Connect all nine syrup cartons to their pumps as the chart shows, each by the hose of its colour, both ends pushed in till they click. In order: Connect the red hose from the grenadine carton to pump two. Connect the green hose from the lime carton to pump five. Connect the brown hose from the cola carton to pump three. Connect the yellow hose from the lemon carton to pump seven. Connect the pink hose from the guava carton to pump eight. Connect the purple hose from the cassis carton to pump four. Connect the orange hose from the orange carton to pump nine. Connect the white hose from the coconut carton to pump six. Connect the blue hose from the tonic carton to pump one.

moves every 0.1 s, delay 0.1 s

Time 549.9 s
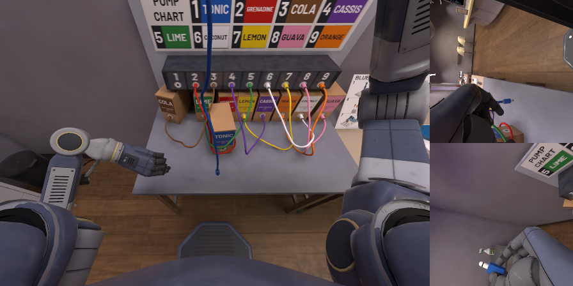C555 R491495322411482459455541579004t517533624i516559626m507545563r490544556l478542550e591558307 L452621307534580550418500557026t515481624i515425626m507456574r490460566l479461559e397618238 E500555

R501519498t501520493i503478491
R500516498t501515496i502483494e504512497
R500511499e504507497
R501506499t501515495
hold
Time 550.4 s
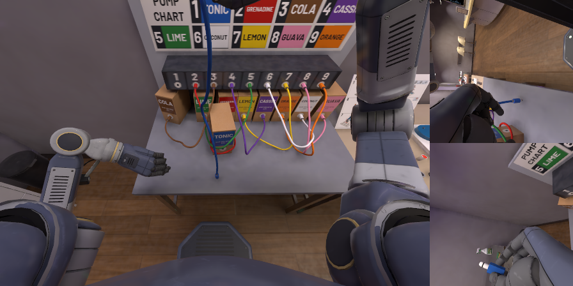C555 R491505322411482459455541579004t517533624i516559626m507545563r490544556l478542550e593566306 L452621307534580550418500557026t515481624i515425626m507456574r490460566l479461559e397618238 E500555

hold
R500500498
hold
hold
hold
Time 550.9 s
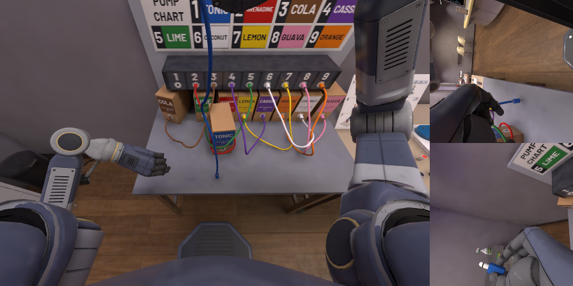C555 R491506322411482459455541579004t517533624i516559626m507545563r490544556l478542550e593567305 L452621307534580550418500557026t515481624i515425626m507456574r490460566l479461559e397618238 E500555

hold
hold
hold
hold
hold
